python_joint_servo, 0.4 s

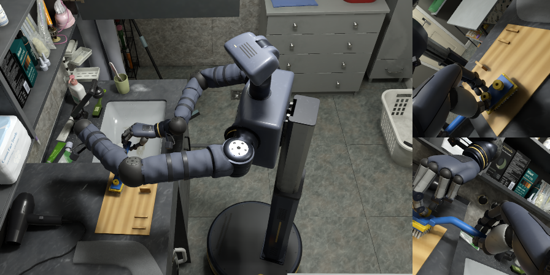R joints 62 9 -86 107 -12 -75 87, 535 144 1096, 57 32 -76, 75 18 64, 11, tips 16 33 125, 22 59 125, 4 59 125, -13 57 122, -28 56 110. L joints 98 34 -107 68 119 -113 -152, 522 266 1090, 1 -2 -100, 99 -10 1, 13, tips 17 -33 124, 24 -61 125, 6 -61 124, -10 -42 59, -21 -41 54. Torso joints 798. Base. Camera -105 979 2323, 22 -60 -77, -95 -30 -3
right.servo_j([1.080, 0.166, -1.499, 1.874, -0.205, -1.316, 1.522])
right.gripper.move(0.011)
right.move_thumb(0.016, 0.033, 0.125)
right.move_index(0.022, 0.059, 0.125)
right.move_middle(0.004, 0.059, 0.125)
right.move_ring(-0.013, 0.057, 0.122)
right.move_little(-0.028, 0.056, 0.110)
left.servo_j([1.708, 0.588, -1.868, 1.184, 2.069, -1.973, -2.648])
left.gripper.move(0.013)
left.move_thumb(0.017, -0.033, 0.124)
left.move_index(0.024, -0.061, 0.125)
left.move_middle(0.006, -0.061, 0.124)
left.move_ring(-0.010, -0.042, 0.059)
left.move_little(-0.021, -0.041, 0.054)
torso.move(0.798)
base.move(0.000, 0.000, 0.000)

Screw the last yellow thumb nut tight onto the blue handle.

right.servo_j([1.080, 0.165, -1.500, 1.870, -0.206, -1.311, 1.523])
right.gripper.move(0.000)
right.move_thumb(0.017, 0.052, 0.118)
right.move_index(0.020, 0.045, 0.120)
right.move_middle(0.004, 0.057, 0.124)
right.move_ring(-0.012, 0.055, 0.121)
left.servo_j([1.759, 0.547, -1.961, 1.224, 2.022, -1.971, -2.819])
left.gripper.move(0.000)
left.move_thumb(0.012, -0.037, 0.122)
left.move_index(0.023, -0.057, 0.124)
left.move_middle(0.006, -0.060, 0.124)
left.move_ring(-0.010, -0.042, 0.060)
left.move_little(-0.021, -0.040, 0.054)
